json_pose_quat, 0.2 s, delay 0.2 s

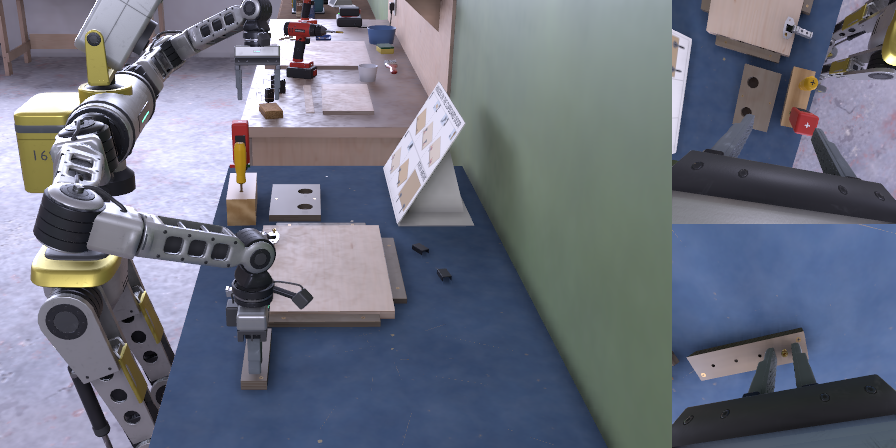R 344 -420 885, -1 0 -100, -2 -100 0, 22. L 323 385 1143, 0 -22 -98, -100 -2 0, 80. Base. Camera 419 -1593 1647, 5 92 -40, 100 -5 1
{"right": {"position": [0.344, -0.420, 0.885], "rotation": [0.001, 1.000, -0.011, -0.003], "gripper": 0.022}, "left": {"position": [0.323, 0.385, 1.143], "rotation": [0.077, 0.710, -0.696, 0.079], "gripper": 0.080}, "base": [0.000, 0.000, 0.000]}

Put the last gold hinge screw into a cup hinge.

{"right": {"position": [0.345, -0.420, 0.886], "rotation": [0.002, 1.000, -0.011, -0.002], "gripper": 0.000}}
